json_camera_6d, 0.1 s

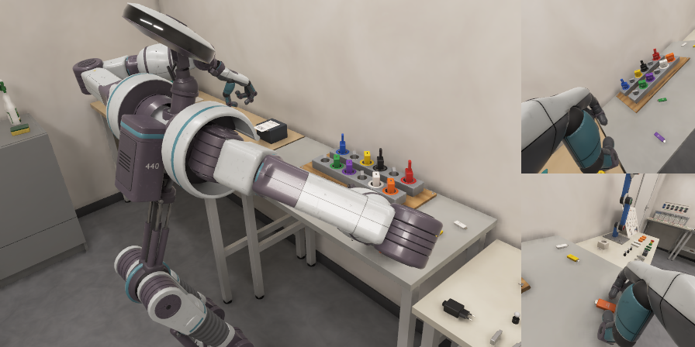R 403 249 1505, 29 66 70, 80 23 -55, 15, tips 24 33 133, 26 83 136, 9 54 93. L -80 -280 1877, 9 86 50, -92 26 -29, 15, tips 24 -33 133, 26 -82 135, 9 -55 92. Base. Camera 1008, -9 -86 -50
{"right": {"position": [0.403, 0.249, 1.505], "rotation": [0.522, -0.716, 0.464, 0.803, 0.230, -0.549], "gripper": 0.015, "thumb": [0.024, 0.033, 0.133], "index": [0.026, 0.083, 0.136], "middle": [0.009, 0.054, 0.093]}, "left": {"position": [-0.080, -0.280, 1.877], "rotation": [0.384, 0.435, -0.815, -0.919, 0.264, -0.292], "gripper": 0.015, "thumb": [0.024, -0.033, 0.133], "index": [0.026, -0.082, 0.135], "middle": [0.009, -0.055, 0.092]}, "base": [0.000, 0.000, 0.000]}

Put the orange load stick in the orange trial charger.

{"right": {"position": [0.405, 0.259, 1.510], "rotation": [0.522, -0.716, 0.463, 0.803, 0.230, -0.549], "gripper": 0.015, "thumb": [0.025, 0.034, 0.134], "index": [0.025, 0.083, 0.136], "middle": [0.009, 0.054, 0.092]}, "left": {"position": [-0.080, -0.280, 1.878], "rotation": [0.384, 0.435, -0.815, -0.919, 0.264, -0.292], "gripper": 0.015, "thumb": [0.025, -0.033, 0.134], "index": [0.026, -0.082, 0.135], "middle": [0.009, -0.055, 0.093]}, "base": [0.000, 0.000, 0.000]}
